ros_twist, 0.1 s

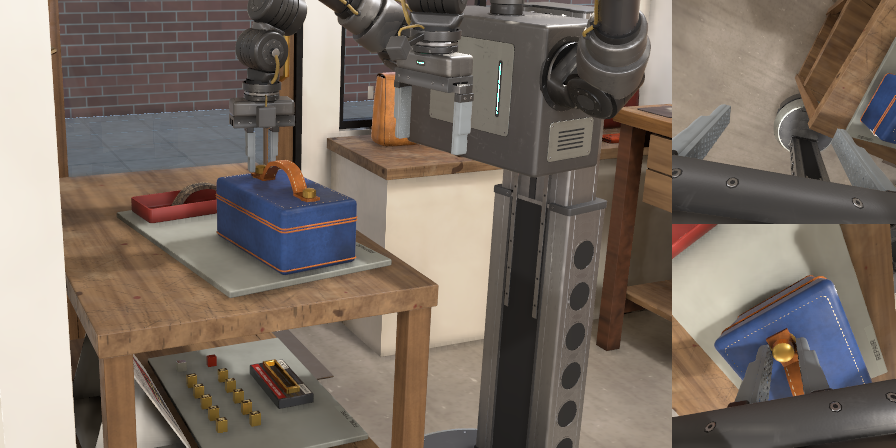R 494 -156 151, 0 0 -100, -94 33 0, 27. L 505 311 292, 0 0 -100, 0 -100 0, 110. Base. Camera 1415 1323 586, -57 -77 -30, -81 59 2

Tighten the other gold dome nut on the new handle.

right_twist: {linear: {x: -0.005, y: 0.004, z: 0.001}, angular: {x: -0.01, y: 0.00, z: 2.10}}
right_gripper: {position: 0.027}
left_twist: {linear: {x: 0.000, y: 0.000, z: 0.000}, angular: {x: 0.00, y: 0.00, z: 0.00}}
left_gripper: {position: 0.110}
cmd_vel: {linear: {x: 0.000, y: 0.000}, angular: {z: 0.00}}
